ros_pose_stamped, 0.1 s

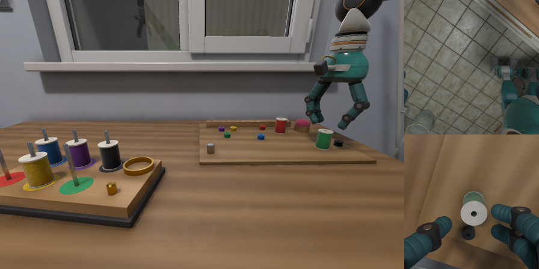R 346 -537 84, 0 -1 -100, 99 -12 0, 39, tips 0 -29 146, 12 27 147, -12 27 147. L 369 380 480, 0 0 -100, 0 -100 0, 126, tips 0 75 145, 12 -74 147, -12 -74 147. Base. Head -34 20. Camera 174 -52 195, 78 -53 -34, -56 -83 0
right_pose: {position: {x: 0.3464, y: -0.5366, z: 0.0838}, orientation: {x: 0.748, y: 0.663, z: -0.005, w: 0.004}}
right_gripper: {position: 0.0392}
right_thumb: {thumb_x: 0.0000, thumb_y: -0.0288, thumb_z: 0.1458}
right_index: {index_x: 0.0115, index_y: 0.0274, index_z: 0.1468}
right_middle: {middle_x: -0.0115, middle_y: 0.0275, middle_z: 0.1470}
left_pose: {position: {x: 0.3693, y: 0.3795, z: 0.4799}, orientation: {x: 1.000, y: 0.000, z: -0.001, w: 0.000}}
left_gripper: {position: 0.1261}
left_thumb: {thumb_x: 0.0000, thumb_y: 0.0751, thumb_z: 0.1454}
left_index: {index_x: 0.0115, index_y: -0.0741, index_z: 0.1465}
left_middle: {middle_x: -0.0115, middle_y: -0.0741, middle_z: 0.1465}
base: {forward: 0.0000, left: 0.0000, turn_left: 0.000}
head: {pan: -0.593, tilt: 0.347}

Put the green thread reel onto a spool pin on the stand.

right_pose: {position: {x: 0.3467, y: -0.5362, z: 0.0804}, orientation: {x: 0.749, y: 0.663, z: -0.006, w: 0.004}}
right_gripper: {position: 0.0395}
right_thumb: {thumb_x: 0.0000, thumb_y: -0.0289, thumb_z: 0.1458}
right_index: {index_x: 0.0115, index_y: 0.0276, index_z: 0.1467}
right_middle: {middle_x: -0.0115, middle_y: 0.0276, middle_z: 0.1470}
left_pose: {position: {x: 0.3693, y: 0.3794, z: 0.4800}, orientation: {x: 1.000, y: 0.000, z: -0.001, w: 0.000}}
base: {forward: 0.0000, left: -0.0001, turn_left: 0.000}
head: {pan: -0.591, tilt: 0.347}
